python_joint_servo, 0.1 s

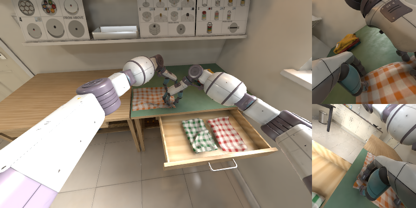R joints 82 47 -51 91 98 -75 -57, 734 -202 800, -1 7 -100, 4 100 7, 22, tips 22 40 151, 29 79 153, 6 84 153. L joints 108 -4 -80 37 102 -62 -54, 892 -223 800, 0 2 -100, -7 100 2, 23, tips 22 -41 151, 29 -83 153, 6 -86 153. Torso joints 372. Base. Head -9 46. Camera 234 -12 1324, 69 -10 -72, -15 -99 0
right.servo_j([1.431, 0.821, -0.885, 1.582, 1.712, -1.301, -1.000])
right.gripper.move(0.022)
right.move_thumb(0.022, 0.040, 0.151)
right.move_index(0.029, 0.079, 0.153)
right.move_middle(0.006, 0.084, 0.153)
left.servo_j([1.886, -0.064, -1.397, 0.644, 1.772, -1.082, -0.947])
left.gripper.move(0.023)
left.move_thumb(0.022, -0.041, 0.151)
left.move_index(0.029, -0.083, 0.153)
left.move_middle(0.006, -0.086, 0.153)
torso.move(0.372)
base.move(0.000, 0.000, 0.000)
head.move(-0.150, 0.799)

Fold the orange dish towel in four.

right.servo_j([1.428, 0.815, -0.887, 1.578, 1.709, -1.297, -1.001])
right.gripper.move(0.004)
right.move_thumb(0.023, 0.047, 0.150)
right.move_index(0.029, 0.074, 0.152)
right.move_middle(0.006, 0.080, 0.153)
left.servo_j([1.883, -0.062, -1.400, 0.644, 1.768, -1.085, -0.949])
left.gripper.move(0.012)
left.move_thumb(0.022, -0.046, 0.149)
left.move_index(0.029, -0.076, 0.152)
left.move_middle(0.006, -0.082, 0.153)
head.move(-0.152, 0.799)
